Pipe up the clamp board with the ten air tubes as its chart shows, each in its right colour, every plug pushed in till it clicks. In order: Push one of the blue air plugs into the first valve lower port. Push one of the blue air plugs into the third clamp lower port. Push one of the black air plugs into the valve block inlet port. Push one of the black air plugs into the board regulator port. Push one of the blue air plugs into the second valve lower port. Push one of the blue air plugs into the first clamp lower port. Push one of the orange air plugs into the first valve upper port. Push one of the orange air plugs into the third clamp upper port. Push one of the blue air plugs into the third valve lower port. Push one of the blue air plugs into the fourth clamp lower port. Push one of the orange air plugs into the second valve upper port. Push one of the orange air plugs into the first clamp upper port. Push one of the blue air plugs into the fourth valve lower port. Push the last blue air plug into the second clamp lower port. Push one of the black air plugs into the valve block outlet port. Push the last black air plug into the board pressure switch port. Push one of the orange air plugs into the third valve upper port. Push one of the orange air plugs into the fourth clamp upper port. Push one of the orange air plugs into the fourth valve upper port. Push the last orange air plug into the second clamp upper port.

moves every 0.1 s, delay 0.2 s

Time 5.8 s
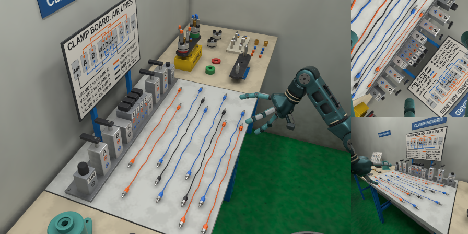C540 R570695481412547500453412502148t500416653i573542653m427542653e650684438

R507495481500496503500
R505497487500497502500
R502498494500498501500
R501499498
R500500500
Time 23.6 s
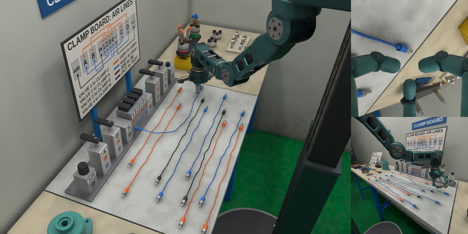C540 R532731593516578561519437576028t500477636i519511637m480511636e556667512

hold
R500504500e501504499
R500508500e501509500
R500509500e500510500
R500505500
hold
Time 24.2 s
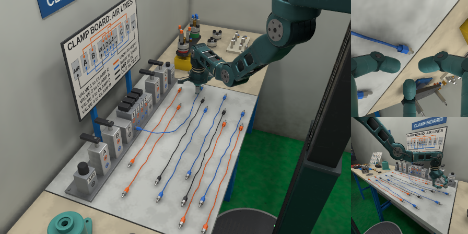C540 R532732593516578561519437576028t500477636i519511637m480511636e556668513

hold
Rt500507507
hold
Rt500514498
Rt500519490
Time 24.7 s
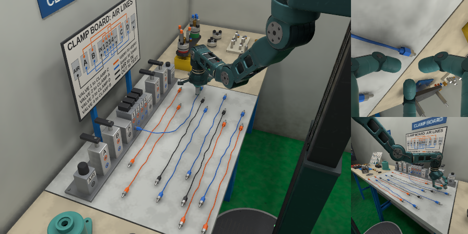C540 R532734593516578561519437576026t500480640i519511637m480511636e556669513

Rt500519490
Rt500517488
Rt500516487
Rt500515486
Rt500513487
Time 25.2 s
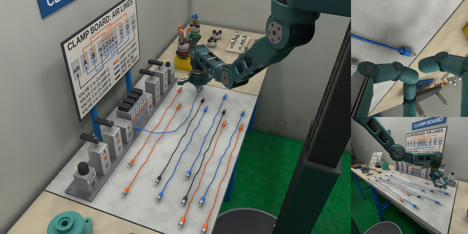C540 R532734593516578561519437576017t500506629i519511637m480511636e556669513

Rt500512488
Rt500511488
hold
R500501501500499500500
R501505504500496501500t500502499
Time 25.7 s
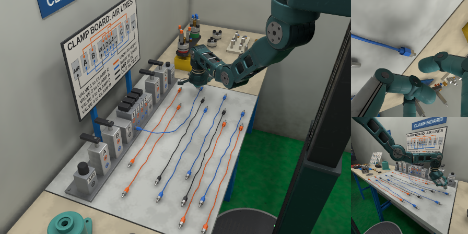C540 R532734593516578561519437576031t500527609i519511637m480511636e556669513

R503511507501493501500
R503521509501493500500
R503528509500495500500
R501524506
R500516502
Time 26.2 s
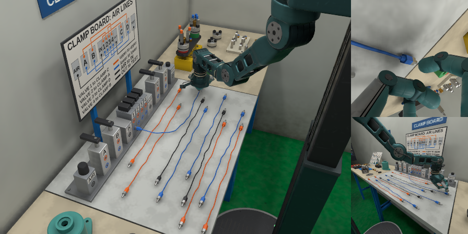C540 R533740596510578562513437577033t500530606i519511637m480511636e556668515

R500508500
R500503500
R500501499
hold
hold
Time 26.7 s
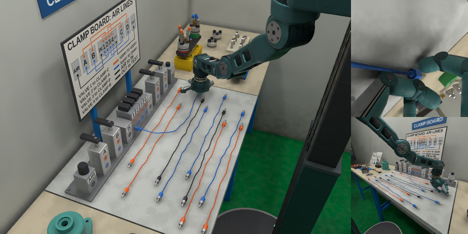C540 R533746597509578562512437577033t500530606i519511637m480511636e555663520

hold
Ri494496502m506496502
Ri491495497m509495498
Ri489494492m511494492
Ri489494491m511494491
Rt500500499i489494491m511494491
Ri489494491m511494491
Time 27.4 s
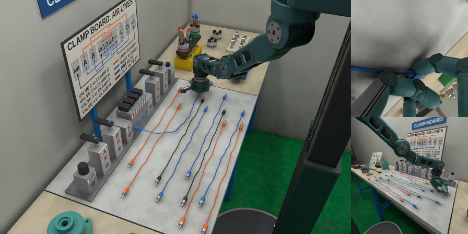C540 R533746597509578562512437577025t500530606i514508636m486508636e555663520

Rt500500501
Rt500500501
hold
Rt500499497
hold
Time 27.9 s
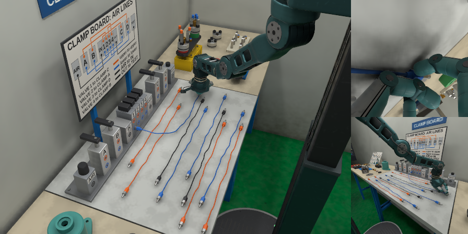C540 R533747597509578562512437577024t500530607i513508634m486508635e555663520

hold
R499492499500498499500
R498484497500495498500
R494482493500490497500
R490483489500485495500
R487485486499483494500
R484487484499482494500
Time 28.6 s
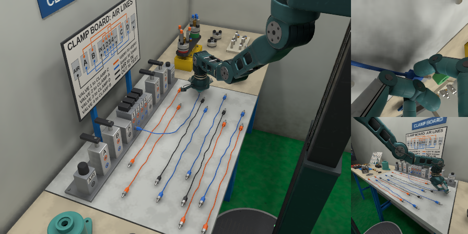C540 R531741595506578563504437578024t500529604i513508634m486508635e556667516

R481489482499482494500
R479491480499482494500
R478491479500482494500
R478492479500483494500
R477493479499483494500
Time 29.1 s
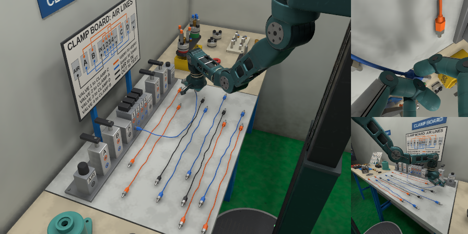C540 R522735586494579561472440575024t500529604i513508634m486508635e554672508

R476494479499482494500
R476495479499482494500
R477496479499482494500
R477497480499482495500
R478498481499483495500
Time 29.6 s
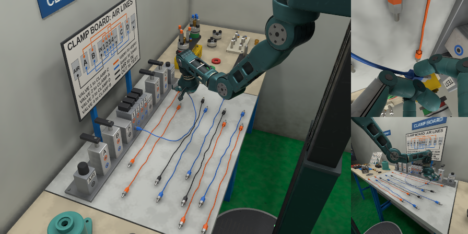C540 R510731575483581557443445561024t500529604i513508634m486508635e551674502

R478499483499483494500
R480501485499482494500
R481504488499482494500
R484506491499483495500
R488508496500486496500
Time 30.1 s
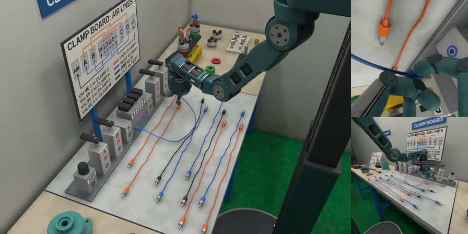C540 R498730565475584548421453540024t500529604i513508634m486508635e546673498

R492510500500490497500
R495510502500494498500
R497508503
R498505502
hold
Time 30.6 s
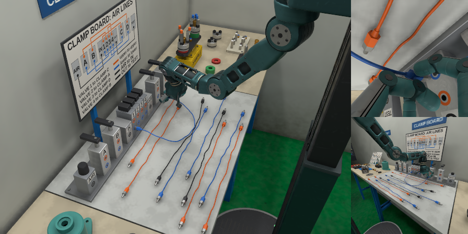C540 R492735563471586541411460521024t500529604i513508634m486508635e542671499

hold
hold
R498500501500498499500
R495500502499496498500
R493500503
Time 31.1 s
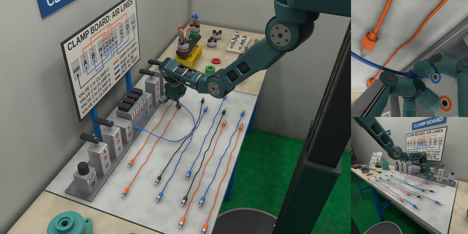C540 R491736564471586541411460521024t500529604i513508634m486508635e541670500

R493500503
R493500503
R492499503
R492499503
R491499503
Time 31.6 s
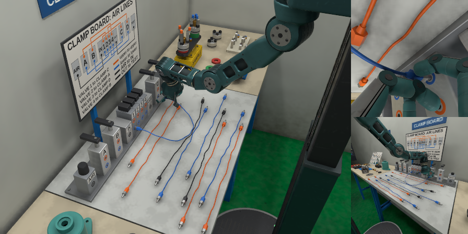C540 R488737565471587540410461518024t500529604i513508634m486508635e538667503

R489499504
R487499505
R486498505
R485497505501499501500t500500499
hold
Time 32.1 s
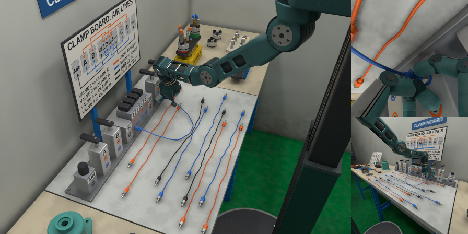C540 R485737566472587539409462519023t500529604i513508633m486508634e533662505

R490497503t500500501
R494497502
R498498500
R501498499t500501502
R503498498
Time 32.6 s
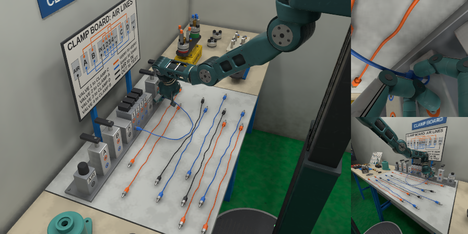C540 R485737567471587539409462518023t500529604i513508633m486508634e533661506

hold
R502499498
hold
hold
R503497497t500499499i494497496m506497496
R504494496t500499500i499500500m501500500
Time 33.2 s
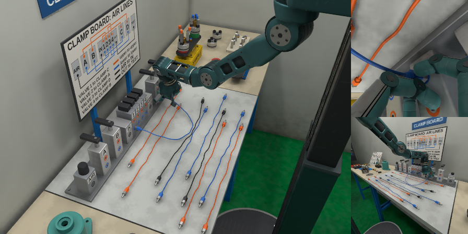C540 R485737566471587540410461518024t500530606i513508634m486508634e534664504

R507490494501503501500t500499501i501500500m499500500
R510485492501506502500t500499502i501501499m499501499
R513484493501510504500t500496504i501501499m499501499
R516489495501515505500t500474520i508505501m492504501
R518493498501517506500t500460525i511506502m489506502
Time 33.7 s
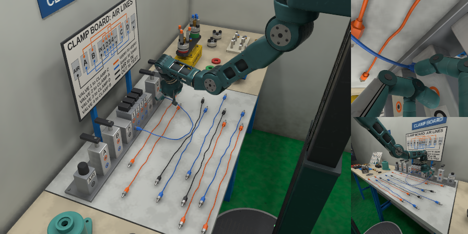C540 R488732564471586542411459523025t500528607i514508634m485509635e538668501

R519495500500517506500t500466520m492505501
R521496501500518505500t500476511i504502501m497502501
R521497501500518505500t500485505i499500500m501500500
R523498501501517506500t500490503i497498500m503498500
R523499502501517506500t500494502i496498500m503498500
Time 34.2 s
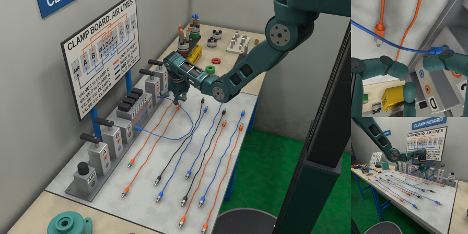C540 R498728564478583551427451548030t500486634i525514636m475514636e546674497

R524500503500517505500i496498500m504498500
R524501504500517505500
R523501504500517505500
R523502503500518505500
R523501504500518506500
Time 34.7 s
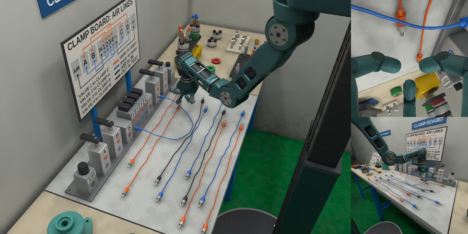C540 R511728565487581558451444567029t500478636i520511636m480512636e553678495

R523502504499517506500
R522503504499517505500
R521504504499517505500
R519504504500518505500
R517503504500518505500
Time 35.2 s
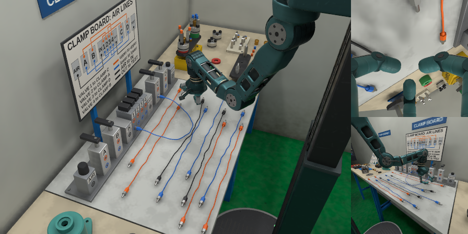C540 R523729567498581559481441579028t500478636i520511636m480511636e559680494

R515504503499517504500
R513505502499517504500
R510507502499514503500
R506508500499510502500
R503505500500505501500
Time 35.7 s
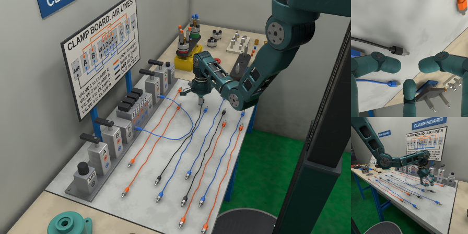C540 R532732569510581557511442581028t500478636i520511636m480511636e562681494

R501502500500502501500
hold
hold
Rt500506504
Rt500507507
Rt500512501
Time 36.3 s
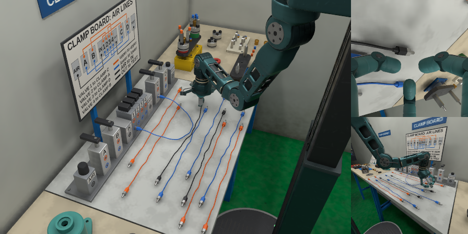C540 R533733569512582556518443580028t500478636i520511636m480511636e563681494

Rt500519490
Rt500519489
Rt500518488
Rt500516486
Rt500515486
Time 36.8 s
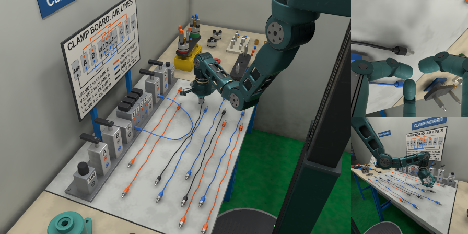C540 R533733569512582556518443580014t500499633i520511636m480511636e563681494

Rt500514486
Rt500512488
Rt500511488
Rt500507492
R500503500t500504496
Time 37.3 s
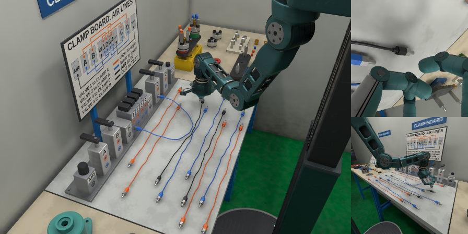C540 R533733569512582556518443580028t500522613i520511636m480511636e563681494

R500517500
R500531501
R500530501t500500501
R499520500500500500500t500500501
R499511500
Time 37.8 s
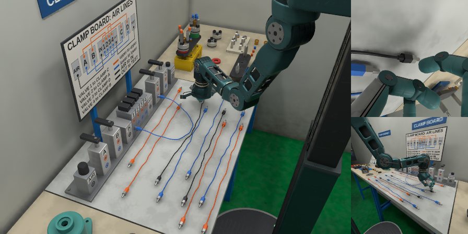C540 R533740569512582556518443580033t500529606i520511636m480511636e563681494

R500506500
hold
R500501500
Rt500500499
hold
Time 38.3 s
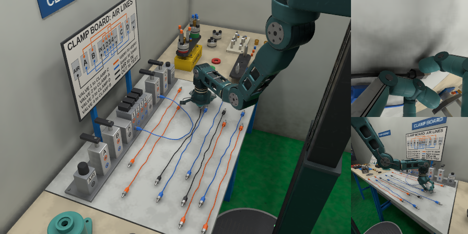C540 R533747569512582556518443580033t500529607i520511636m480511636e562680495

Rt500500501i494496502m506496502
Rt500500501
Ri489494492m506496502
Ri490494491m507496502
Rm511493491
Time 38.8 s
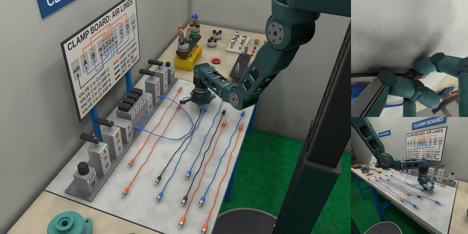C540 R533746569512582556518443580027t500530607i515509638m484509638e562680495

Rt500500499i494496496
Rt500500498
Rm510494492
Ri493496495m510494494
Ri492496495m509495494
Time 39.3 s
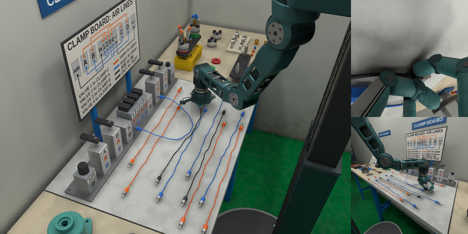C540 R533746569512582556518443580024t500529605i513508634m486508636e562680495

Rt500500501
Rt500500502
hold
R500500499
R497494497500498501500
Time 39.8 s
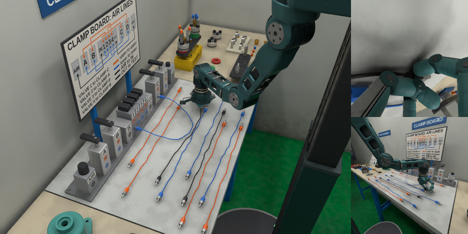C540 R533746569512582556518443580024t500529606i513508634m486508637e562680495

R494487494501495501500
R488484487502490501500
R482485479501485500500
R475487472501482498500
R471489468501481498500
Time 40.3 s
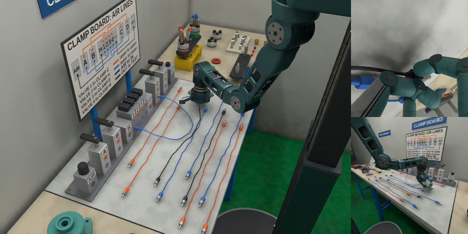C540 R529741565505581558510442581024t500530607i513508634m486508637e563682491

R469491465501481498500
R467491463501482497500
R466493461501483497500
R465493460502483498500
R465495460501483498500
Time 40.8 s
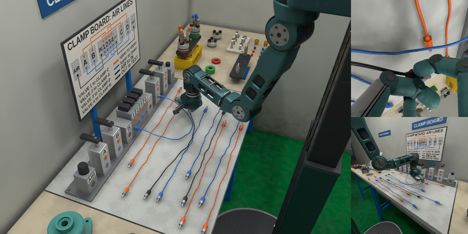C540 R513736547489580559480440578024t500529607i513508634m486508637e563684482

R465495460501483497500
R465496462501483497500
R464497461501483497500
R464497461501483496500
R465497461501483496500
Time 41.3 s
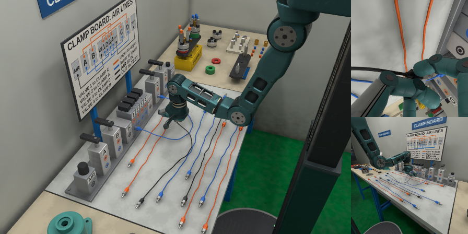C540 R494733526475580555454440566024t500530607i513508634m486508637e559684477

R465498462500483496500
R466500464500482496500
R469501467500482495500
R472502470500483494500
R476503475499483493500
